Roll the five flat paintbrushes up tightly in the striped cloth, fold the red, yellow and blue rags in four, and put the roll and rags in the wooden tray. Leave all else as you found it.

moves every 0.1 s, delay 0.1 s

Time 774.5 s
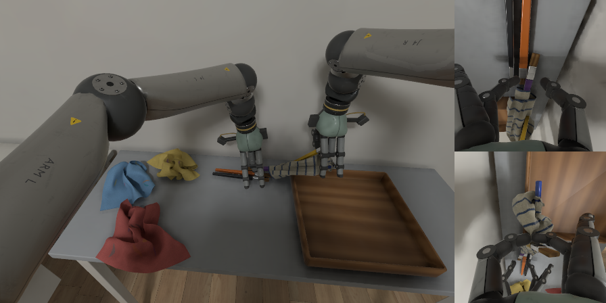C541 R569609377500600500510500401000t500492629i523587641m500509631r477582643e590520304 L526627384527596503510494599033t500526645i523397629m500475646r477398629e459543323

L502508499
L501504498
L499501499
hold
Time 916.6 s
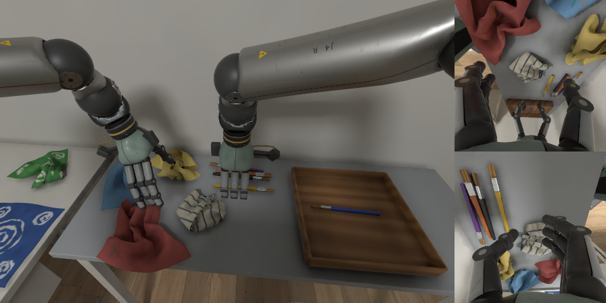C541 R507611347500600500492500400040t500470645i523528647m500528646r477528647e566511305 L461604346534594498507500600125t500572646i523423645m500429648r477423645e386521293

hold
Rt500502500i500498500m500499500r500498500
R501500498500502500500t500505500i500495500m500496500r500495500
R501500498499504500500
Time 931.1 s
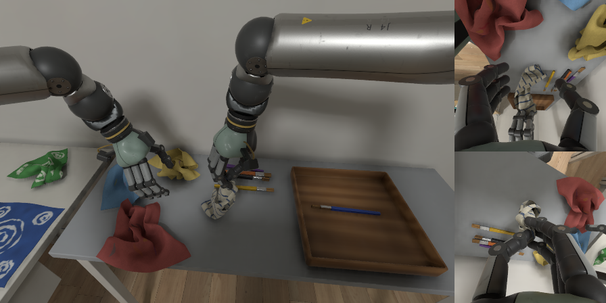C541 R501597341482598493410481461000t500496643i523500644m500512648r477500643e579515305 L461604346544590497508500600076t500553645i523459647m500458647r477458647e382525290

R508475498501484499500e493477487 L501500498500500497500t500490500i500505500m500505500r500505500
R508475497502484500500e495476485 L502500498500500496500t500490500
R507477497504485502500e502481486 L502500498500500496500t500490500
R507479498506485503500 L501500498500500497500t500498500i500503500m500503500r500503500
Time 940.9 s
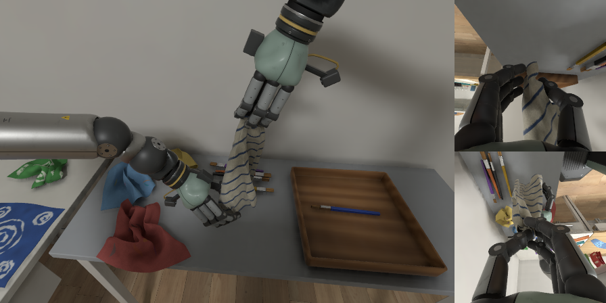C541 R512555340466594503493500400000t500496643i523499644m500512648r477499644e594493282 L503616332570571495507500600021t500521645i523485647m500482647r477482647e388539302

Lt500495500i500506500m500505500r500505500
Lt500495500i500506500m500505500r500505500
Lt500495500i500506499m500505500r500505500
Lt500495500i500506499m500505500r500505500
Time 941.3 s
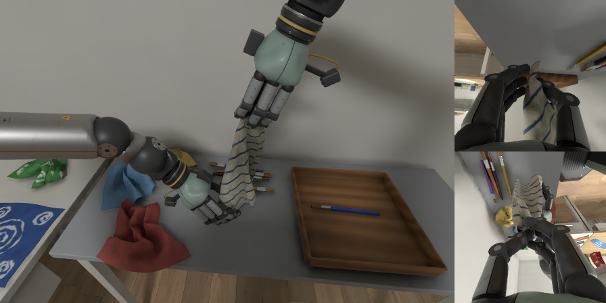C541 R512555340466594503493500400000t500496643i523499644m500512648r477499644e594493282 L503616332570571495507500600010t500515645i523492647m500488647r477488647e388539302

Lt500495500i500506500m500505500r500505500
Lt500495500i500505500m500506500r500505500
Lt500495500m500506500r500505500
Lt500494500m500506500r500506500
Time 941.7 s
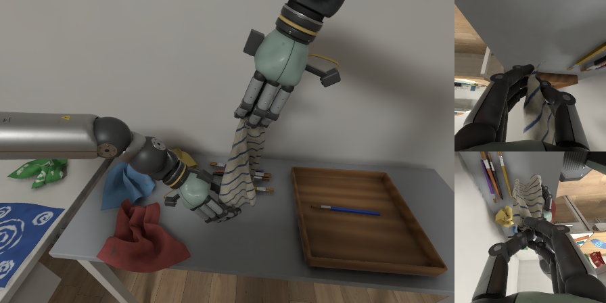C541 R512555340466594503493500400000t500496643i523499644m500512648r477499644e594493282 L503616332570571495507500600000t500510645i523498647m500493647r477494647e388539302

Lt500493499m500507499
Lt500495497i500502499m500506497r500502499
Lt500489495i500504498m500510496r500504498
Lt500484492i500506497m500512494r500506497
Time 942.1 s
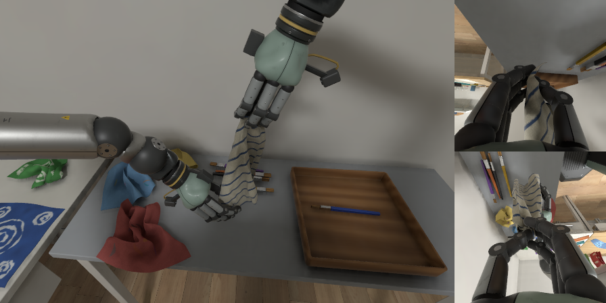C541 R512555340466594503493500400000t500496643i523499644m500512648r477499644e594493282 L503616332570571495507500600000t500510647i523500646m500493649r477499647e388539302

Lt500483492m500513494
hold
hold
Lm500514495
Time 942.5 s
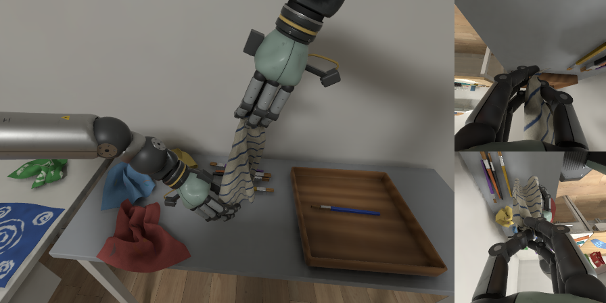C541 R512555340466594503493500400000t500496643i523499644m500512648r477499644e594493282 L503616332570571495507500600000t500508646i523505644m500492649r477504644e388539302

hold
hold
hold
hold
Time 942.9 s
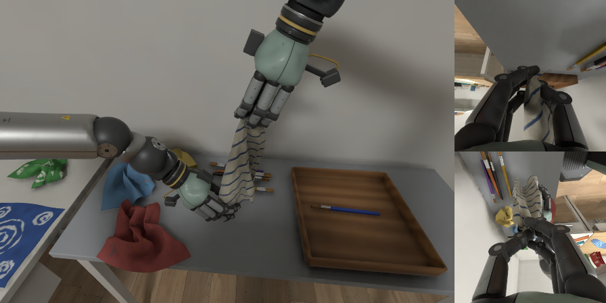C541 R512555340466594503493500400000t500496643i523499644m500512648r477499644e594493282 L503616332570571495507500600000t500506645i523506644m500490649r477505644e388539302

hold
hold
R503501498 L498496500
R505504498500500502500 L495491500500500501500
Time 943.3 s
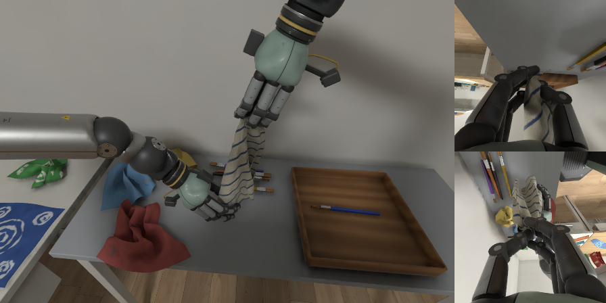C541 R512555340466594503493500400000t500496643i523499644m500512648r477499644e594493282 L503616332570571495507500600000t500505645i523506644m500490649r477505644e388539302

R509508498500500504500 L490483502500500503500
R514512498501500505500 L485476503501501504500
R518516497501500506500 L482471504501501504500
R519518496501500507500 L479468504500500505500t500488494e493481486
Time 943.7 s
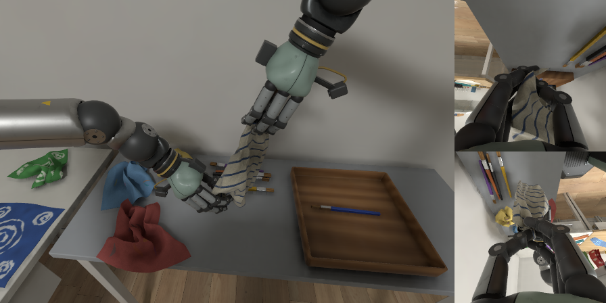C541 R517559340460592504492501400000t500496643i523499644m500512648r477499644e601497282 L498608333568573495508500600000t500505645i523506644m500490650r477505644e386536299

R520518497501500507500 L478466505500500505500e495480486
R520518497500500507500 L478466505500500505500e495482486
R518519497500500507500 L478465505500500505500e496483487
R514519497501500507500 L479464505501500505500
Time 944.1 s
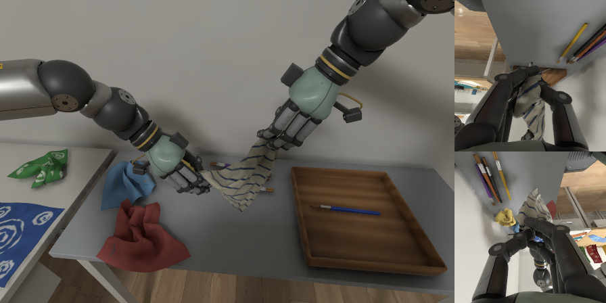C541 R525567339451587504492500400000t500496643i523499644m500512648r477499644e615506280 L488593335563578495508500600000t500505645i523506644m500490650r477505644e382528292

R511519498501500507500 L485463504501501506500
R508519498500500507500 L490460504500501506500
R505519498500500507500 L499460503500500506500
R501519498501500506500 L506460503501500506500e521470502
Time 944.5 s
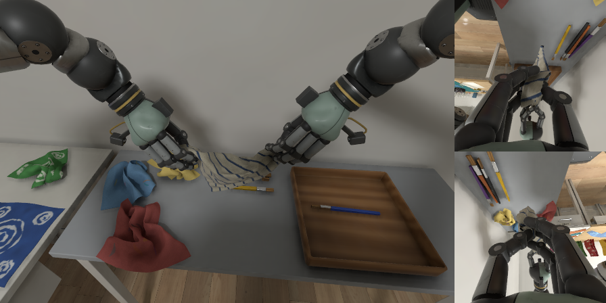C541 R529576339442581504492500400000t500496643i523499644m500512648r477499644e624516278 L482577337556582495508500600000t500505645i523506644m500490650r477505644e383520288

R497518498501500506500 L511460502501500506500e525468502
R493517498501500505500 L514460501501500506500
R491517498501500505500 L516461501500500506500
R490516498500500505500 L515462501500500505500
